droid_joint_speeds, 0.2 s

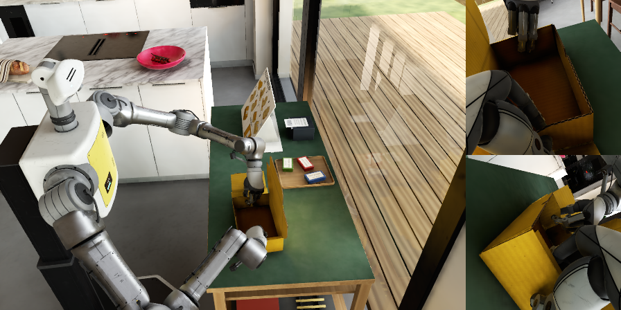R joints 26 38 -38 103 74 -49 -65, 615 -109 861, 41 24 -88, -11 97 21, 6, tips 17 43 131, 26 65 134, 6 65 134, -11 46 62. L joints 43 38 -46 89 87 -72 -31, 591 129 861, -29 -1 -96, -21 98 5, 0, tips 18 -42 121, 20 -56 123, 7 -48 68, -11 -46 60. Torso joints 808. Base. Camera 469 -966 1967, 6 79 -61, 99 -11 -5

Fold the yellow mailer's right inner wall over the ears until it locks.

[-0.01, 0.01, 0.01, 0.00, 0.04, 0.01, -0.04, 1.00, -0.001, 0.015, -0.007, 0.000, -0.005, -0.002, -0.001, -0.019, -0.011, 0.000, 0.000, 0.000, 0.00, 0.00, 0.00, 0.01, 0.00, 0.00, 0.01, 1.00, 0.000, 0.000, 0.000, 0.000, 0.000, 0.000, 0.000, 0.000, 0.000, 0.000, 0.000, 0.000, 0.000, 0.000, 0.000, 0.00]
